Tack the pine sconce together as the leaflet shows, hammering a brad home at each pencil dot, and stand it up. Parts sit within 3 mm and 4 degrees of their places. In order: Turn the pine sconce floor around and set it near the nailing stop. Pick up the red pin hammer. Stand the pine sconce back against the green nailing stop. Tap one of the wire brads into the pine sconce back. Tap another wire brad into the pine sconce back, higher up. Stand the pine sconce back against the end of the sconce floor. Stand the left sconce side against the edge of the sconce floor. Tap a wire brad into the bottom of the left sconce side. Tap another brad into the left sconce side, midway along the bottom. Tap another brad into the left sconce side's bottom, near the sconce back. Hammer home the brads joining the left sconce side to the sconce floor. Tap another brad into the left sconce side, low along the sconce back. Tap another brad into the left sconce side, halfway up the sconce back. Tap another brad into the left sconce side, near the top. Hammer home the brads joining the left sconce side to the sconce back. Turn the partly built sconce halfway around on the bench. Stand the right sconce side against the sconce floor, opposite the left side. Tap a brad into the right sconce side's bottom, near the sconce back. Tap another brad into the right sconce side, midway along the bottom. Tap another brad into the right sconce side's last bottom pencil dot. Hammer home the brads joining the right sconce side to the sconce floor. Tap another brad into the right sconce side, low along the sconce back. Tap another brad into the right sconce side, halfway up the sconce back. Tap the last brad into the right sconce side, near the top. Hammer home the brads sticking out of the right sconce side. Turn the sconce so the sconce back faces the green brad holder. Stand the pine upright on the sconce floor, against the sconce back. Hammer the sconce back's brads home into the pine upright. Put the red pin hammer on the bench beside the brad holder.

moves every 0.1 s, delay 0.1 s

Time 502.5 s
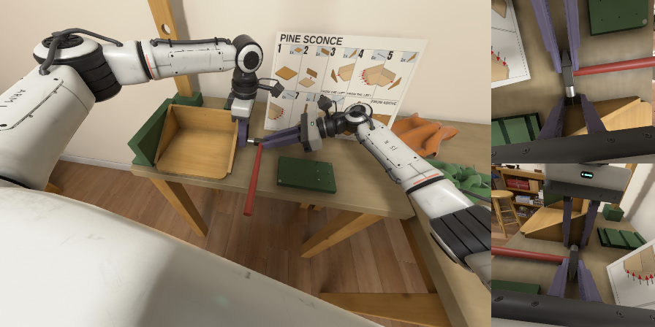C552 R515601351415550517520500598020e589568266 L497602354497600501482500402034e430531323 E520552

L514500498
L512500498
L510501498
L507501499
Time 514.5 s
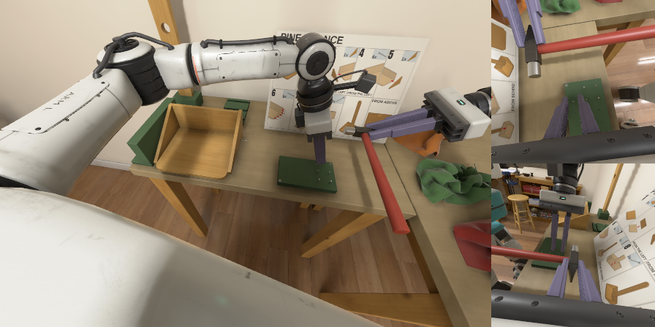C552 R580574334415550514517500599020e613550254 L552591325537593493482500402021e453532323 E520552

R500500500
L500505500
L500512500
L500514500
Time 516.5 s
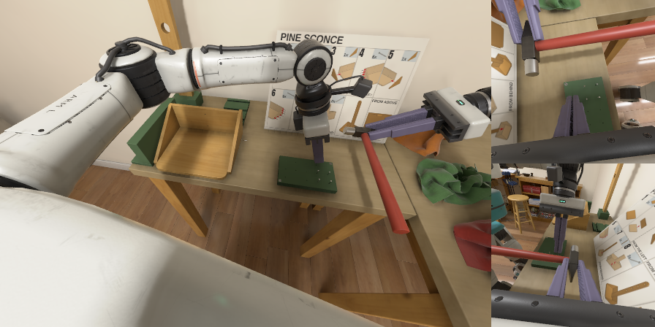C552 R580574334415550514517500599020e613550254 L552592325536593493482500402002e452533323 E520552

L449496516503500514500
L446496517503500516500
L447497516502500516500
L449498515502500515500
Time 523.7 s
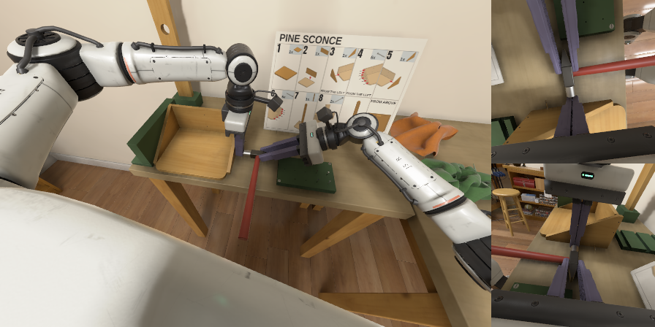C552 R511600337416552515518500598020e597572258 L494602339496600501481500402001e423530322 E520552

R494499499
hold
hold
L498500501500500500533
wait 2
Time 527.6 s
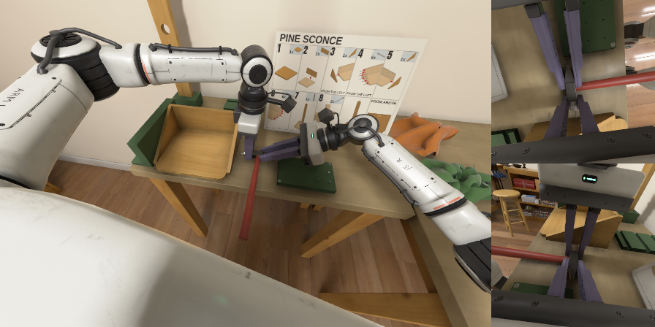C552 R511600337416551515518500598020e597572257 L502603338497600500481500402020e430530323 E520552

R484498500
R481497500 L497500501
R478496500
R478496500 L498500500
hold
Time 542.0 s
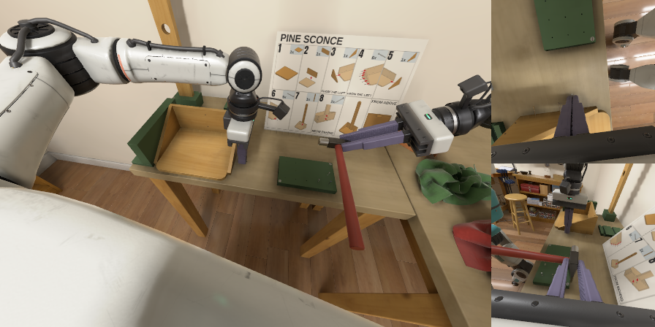C552 R559579326415551516518500598020e617561242 L496601330497600501481500402001e424527322 E520552

R446514481e499512492
R450517485
R455521493
R459526501
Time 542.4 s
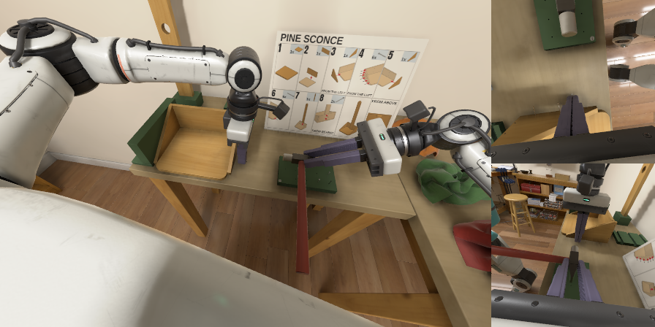C552 R536586318415550516518500598020e617566238 L496601330497600501481500402001e424527322 E520552

R472521503
R489509502
hold
hold
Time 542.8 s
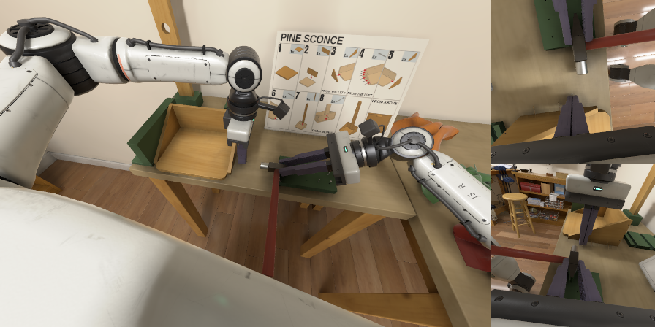C552 R523594319415550515517500598020e612571241 L496601330497600501481500402001e424527322 E520552

R498499500 L499500498
R490499501 L496502490
R481499503 L492503483
R478499504 L491503486
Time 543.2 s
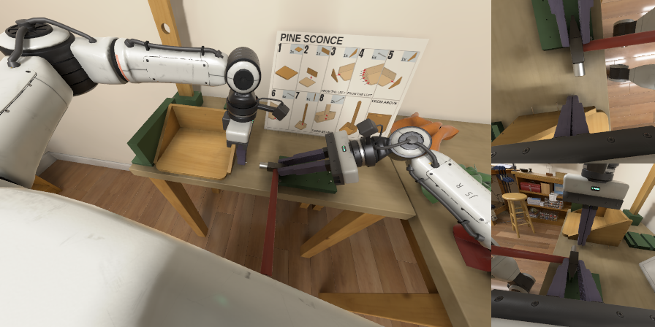C552 R522594319415550515517500599020e611571242 L496601328497600501481500402001e423527321 E520552

R480501503 L492502493
R488506502 L494502497
R494511501 L495501500
R498513500 L497500500
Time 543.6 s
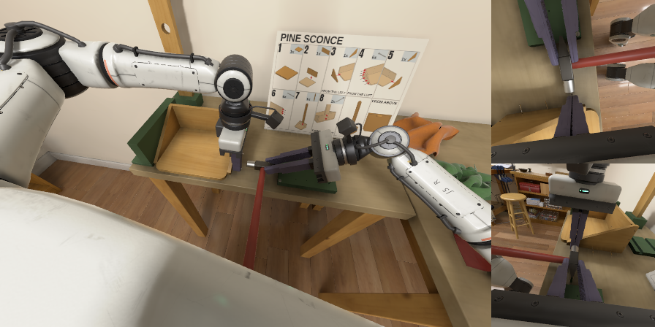C552 R514595321415550515517500598020e608573246 L492602324497600501482501402001e419528321 E520552

R498512500
R499507500
hold
hold
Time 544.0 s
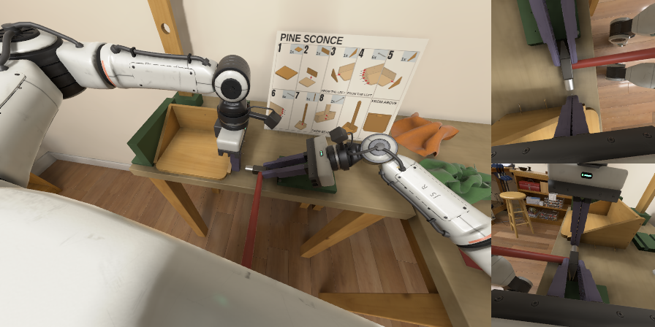C552 R513600321415550515517500599020e607575245 L492602324498600501481500402001e418528320 E520552

hold
hold
R499498500
hold
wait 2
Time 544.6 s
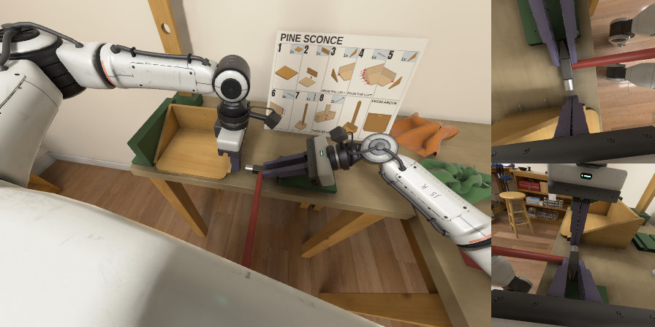C552 R513600321415550515517500598020e607575246 L492602324498600501481500402001e418528320 E520552

R495500500
R491501500
R488500500
R488498500
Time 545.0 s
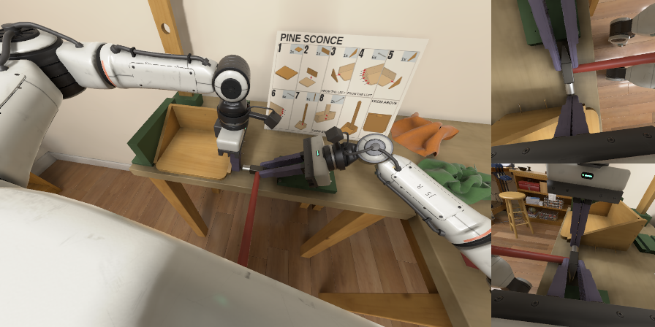C552 R510600321415550515517500598020e606575246 L492602324498600501481500402001e418528320 E520552

R487497501
R483497501
R483497500
R485497500
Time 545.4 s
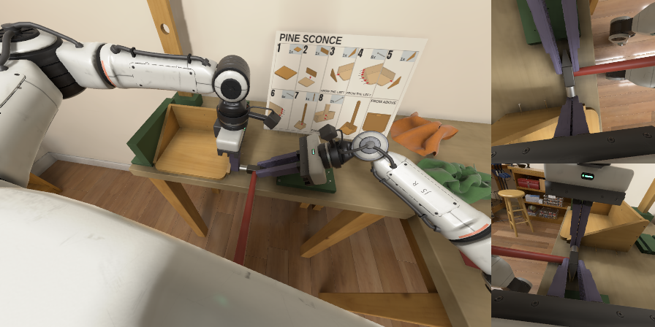C552 R508600321416552515517500598020e604574248 L491602324496600501482500402001e418528320 E520552

R489498500
R493499499
R494499499
hold
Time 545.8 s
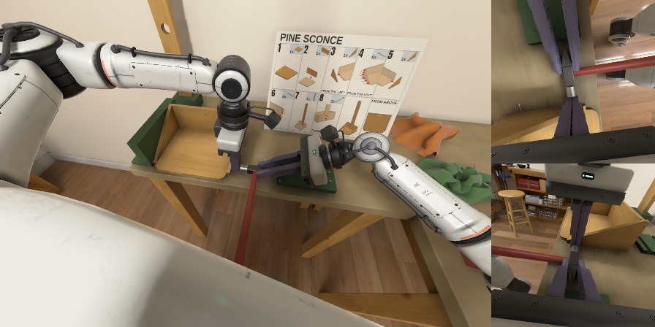C552 R509600321416551515518500598020e605574248 L491602324497600501481500402001e418528320 E520552

hold
L498500501500500501533
hold
hold
hold
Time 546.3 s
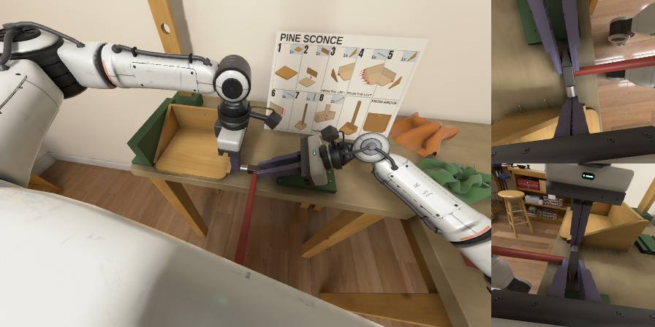C552 R509600321415551515518500598020e605575248 L491602324497600501481500402002e418528320 E520552

hold
hold
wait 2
R494499500
R495499500 L500500500
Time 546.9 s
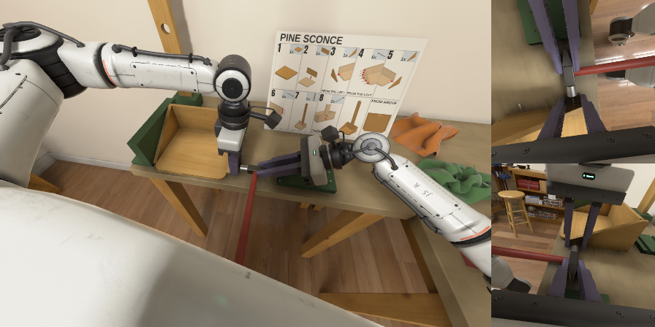C552 R509600321415551515518500598020e605575248 L491602324496600501481500402034e418528320 E520552

L504500499
L510500498
L513500497
L513500497
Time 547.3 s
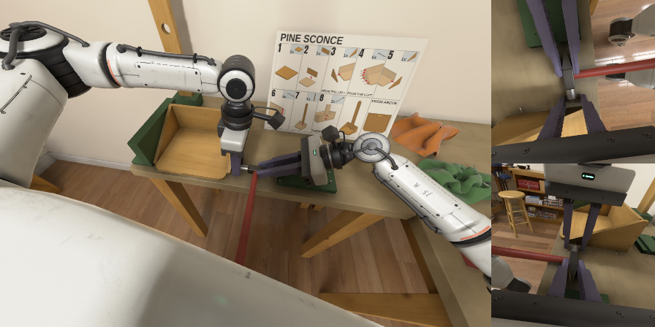C552 R509600321415551515517500598020e605575248 L494602324496600501481500402034e421528321 E520552

L511501498
L509502498
L505501499
L501500500500500499500
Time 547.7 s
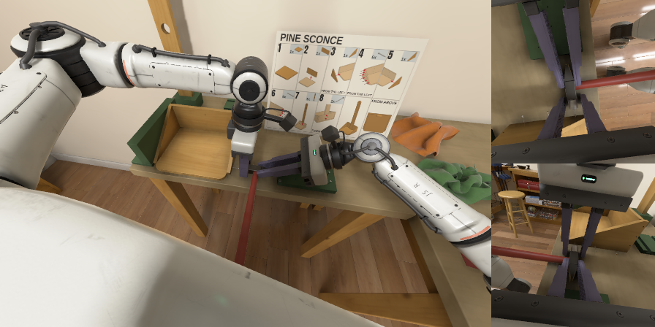C552 R509600321415551515518500598020e605575247 L499602323496600501482500402034e426528322 E520552

hold
L499500500500500500466
hold
hold
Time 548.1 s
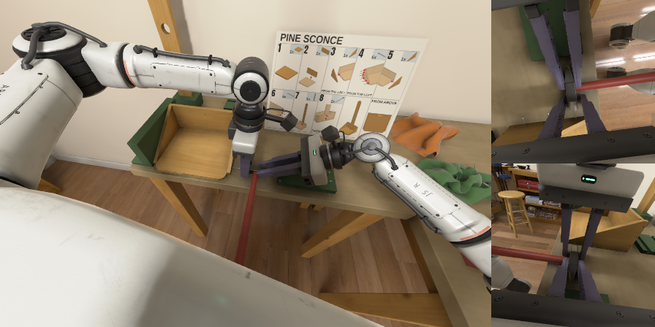C552 R509600321415551515518500598020e605575248 L499602323496600501482500402034e426528322 E520552

hold
hold
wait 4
R494499500
R492499500 L499500500
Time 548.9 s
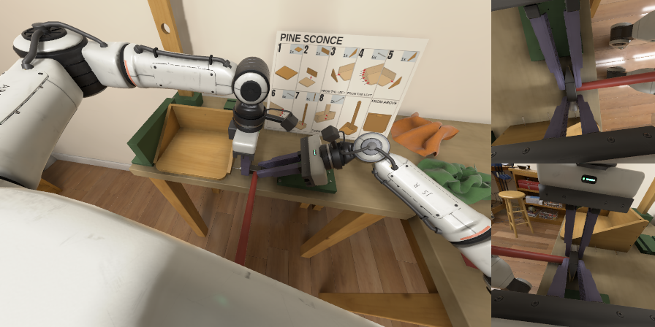C552 R509600321415551515517500598020e605575248 L499602323496600501482500402020e427528322 E520552

R490498500 L498500500
R488498500
L498500500
hold
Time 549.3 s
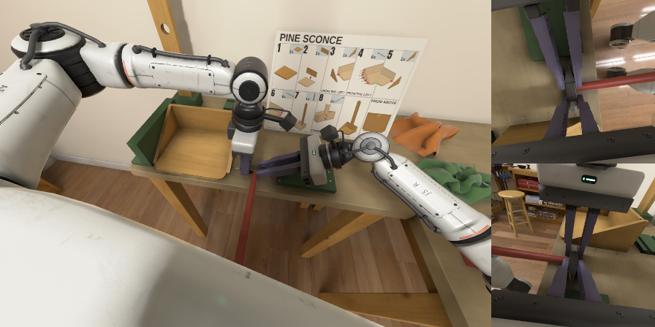C552 R508600321416551515517500598020e604575248 L499602323497600501482500402020e426528322 E520552

hold
R487498499
R484497499 L498500499
R481497499 L497500499e501497500
R478496500 L497500500e501497500
R479496500500500503500 L498500500e500498500
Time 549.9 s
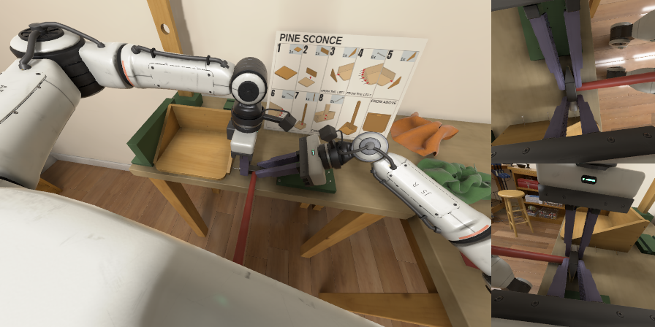C552 R508600321416552515518500598020e604574248 L498603323497600501481500402020e425528322 E520552

hold
hold
R478496500
R476496501 L498500501
R475496501
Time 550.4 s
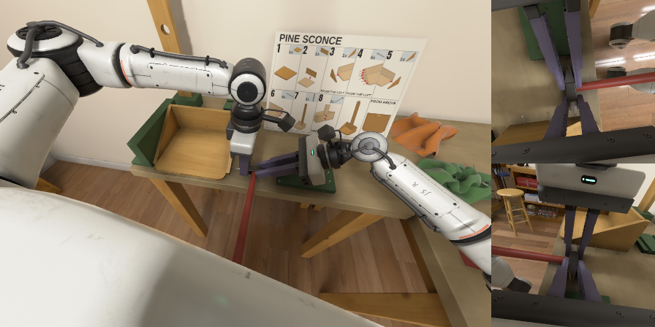C552 R507600321417553515518500598020e604574249 L498603323497600501481500402020e425528322 E520552

R474496500
L497500500
R474496500
hold
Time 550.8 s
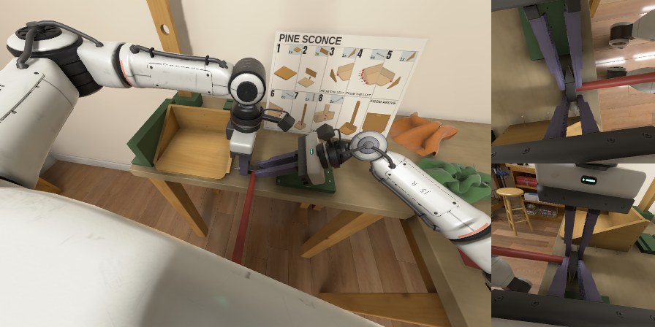C552 R507600321417553515518500598020e604574249 L498603323497600501481501402020e424528322 E520552

R474496500
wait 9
R474496500
hold
hold
hold
hold
R474496500
hold
L497501500
hold
hold
R474496500
hold
hold
hold
hold
hold
hold
R474496500
hold
hold
hold
hold
hold
hold
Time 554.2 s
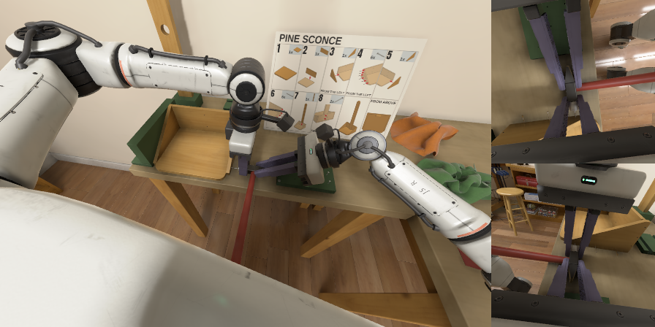C552 R507600321417554515518500598020e604574249 L497603323497600501481501402020e424528322 E520552

R481497500
R488498499
R494499499
R501500499 L497501501500499500515
R504501499 L497501501
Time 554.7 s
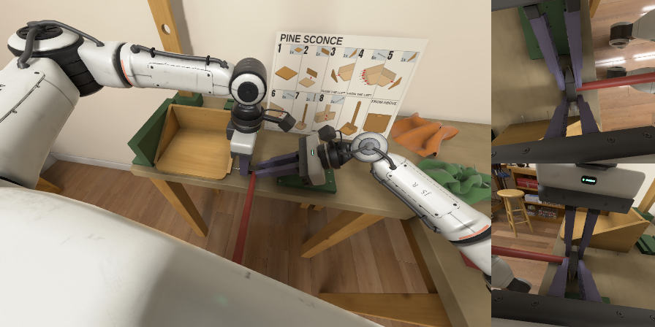C552 R508600321416552515518500598020e605574248 L498603323497600501481501402020e425527322 E520552

R508501499 L498500501
R508501499 L498500501
hold
hold
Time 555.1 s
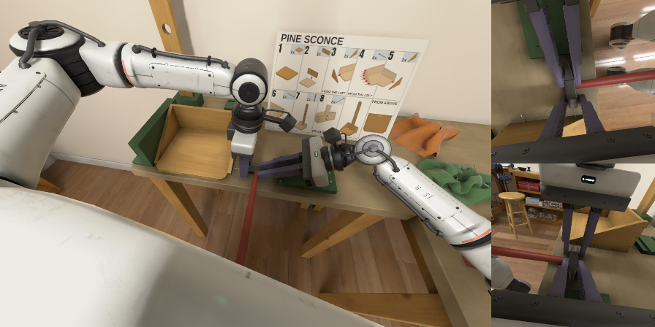C552 R510600321415550515518500598020e606575246 L498603323496600501482500402036e426528322 E520552

hold
R500500500 L500500500
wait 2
R500490500 L500480500
R502481500499499500500 L500459500
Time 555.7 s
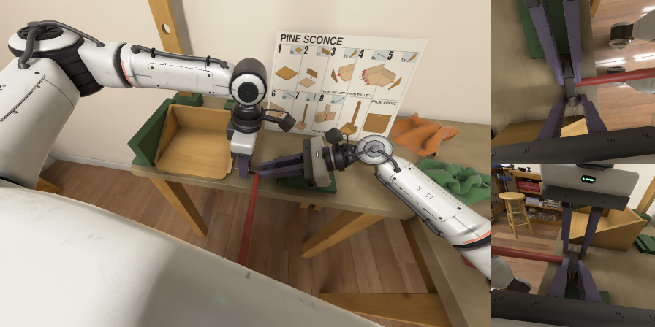C552 R510600321415550515518500598020e606575246 L498602322496600501482500402035e426528322 E520552

R510480498 L500452500
R520486497 L499454501499499500507e500478496
R527491495 L497460506499495500500e499478495
R528494494 L494467514500487500526
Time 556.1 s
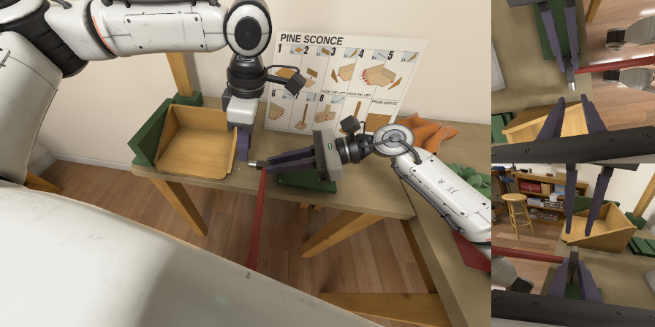C552 R516593320415550515517500599020e609572246 L498581323497600501484500401035e425519321 E520552

R517497496 L488481528500474500500
R505498499 L483494541500463500540
L480500547500459500530
L481500547500458500528
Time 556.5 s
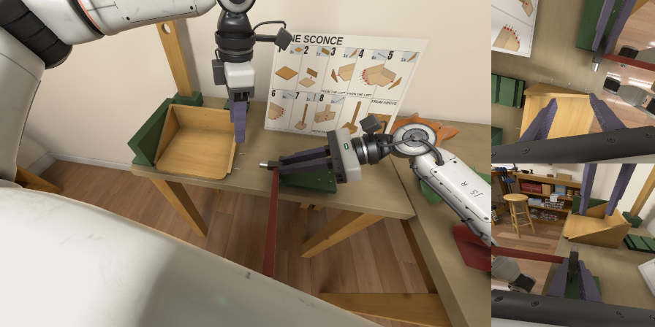C552 R523591318415550514517500599020e612571242 L492574337497600499528500404080e422515319 E520552

L481499547500458500500e500499500
L481500547501458500519e503496500
L481499547501458500500
L482500546501460500509
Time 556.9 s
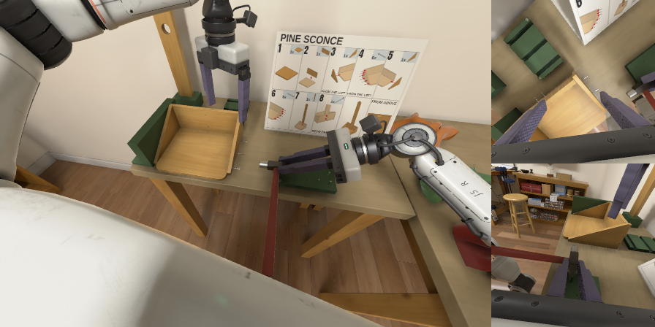C552 R523592319415550515517500599020e612571242 L484574358499600497581499441119e422515319 E520552

L486506537501468501500
L490512525501477501500
L495509513501488500500
hold
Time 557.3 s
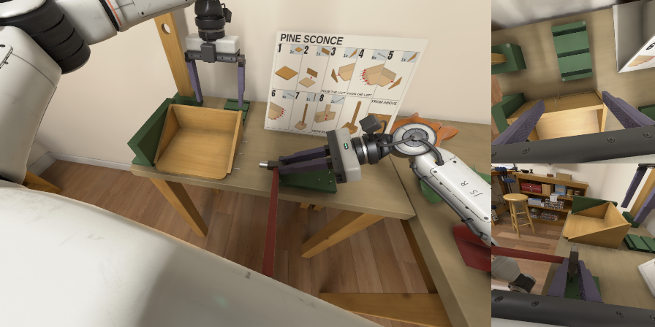C552 R523592319415550515517500599020e612571242 L478577372499600496598500481128e426517321 E520552

hold
hold
L500521500
L500541500
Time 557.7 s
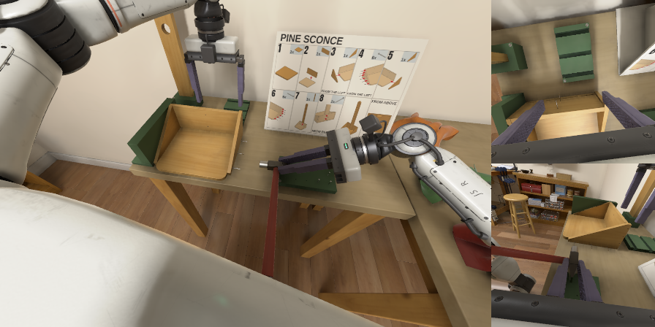C552 R523591319415550515517500599020e612571242 L478578373500600497598500482128e426518321 E520552

L500546499e495518502
L500540499e495513500
L500533498
L499527497
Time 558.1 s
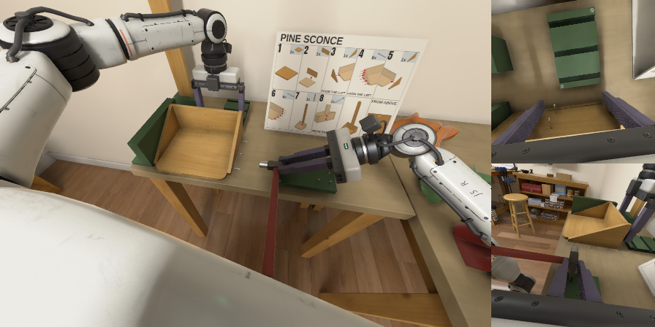C552 R523591319415550515517500599020e612571242 L478597373499600497598500482128e424525322 E520552

L499515496
L499505494
L499500494
L499499496
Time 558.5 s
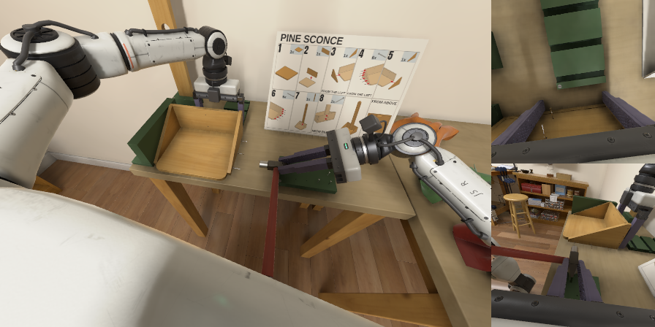C552 R523591319415550515517500599020e612571242 L477603370500600497598500482128e423528322 E520552

L500499497
L500500497
hold
hold
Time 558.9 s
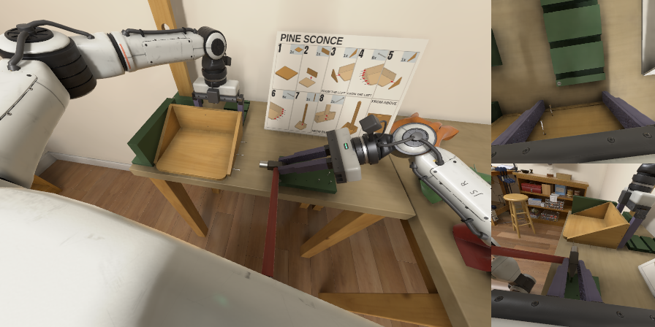C552 R523591319415550515517500599020e612571242 L477603369500600497598500482128e421528321 E520552

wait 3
L500500499
hold
hold
L500495504
L501487508
L502471507
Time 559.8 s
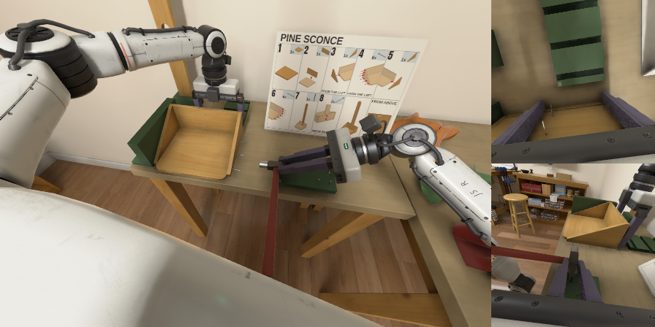C552 R523591319415550515517500599020e612571242 L477601370500600497598500482128e422528321 E520552

L501456503
L500449500e503476497
L501451497500500500479e503476496
L506463487e500482496
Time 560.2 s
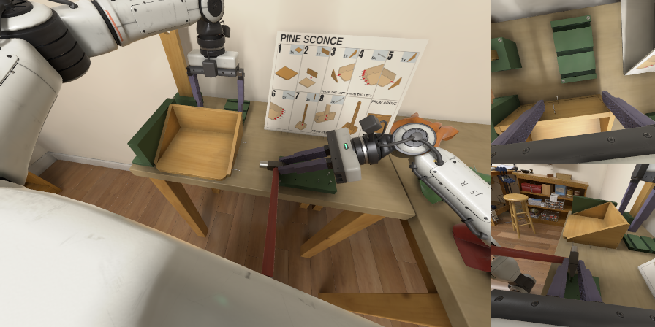C552 R523592319415550515517500599020e612571242 L478582371500600498598500482128e424521321 E520552

L512477476501500500460
L522490469501500500460
L530501466501500500460
L529509471501500500460
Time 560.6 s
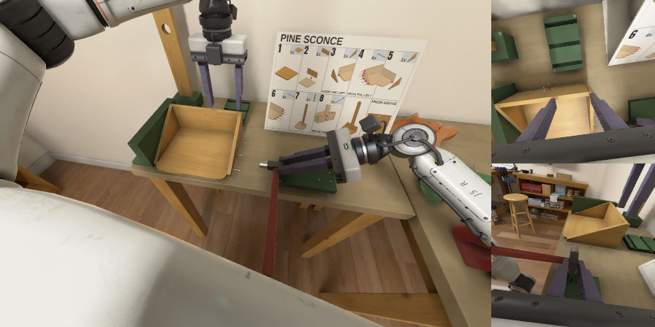C552 R523592319415550514517500599020e612571242 L485573360500600499598500482065e423515319 E520552

L522513479501500500479
L511509489
L503504496
hold
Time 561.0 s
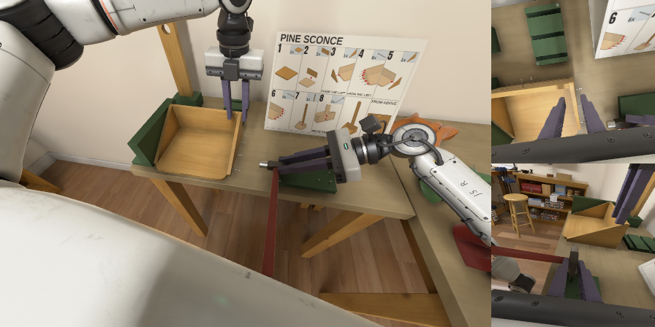C552 R522592319415550515517500599020e612571242 L493577353499600501598501482034e425516320 E520552

hold
hold
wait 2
L500499501
hold
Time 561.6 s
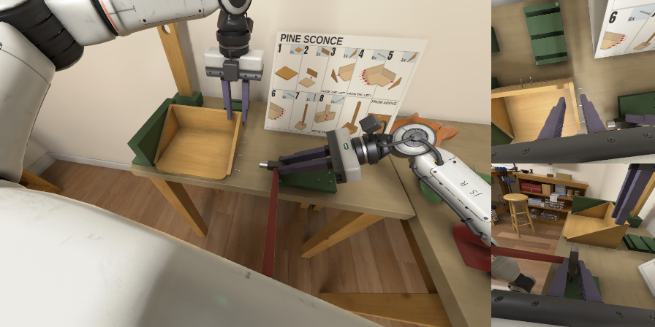C552 R523592319415550515517500599020e612571242 L493578353500600500598500482034e425516320 E520552

hold
hold
L500510500e499501500
L500521500e499505501
L500525500
